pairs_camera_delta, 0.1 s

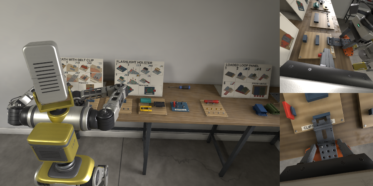R -410 146 1275, -1 59 81, 100 2 0, 70. L -512 13 1331, 79 58 22, -21 58 -79, 0. Base. Camera 916, 4 -80 -60

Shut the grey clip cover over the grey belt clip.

R: position x=+1 y=+1 z=+2 rotation rx=-0.1 ry=+0.0 rz=+0.0 | L: position x=+0 y=+0 z=+0 | base forward=+0 left=+0 turn_left=+0.0
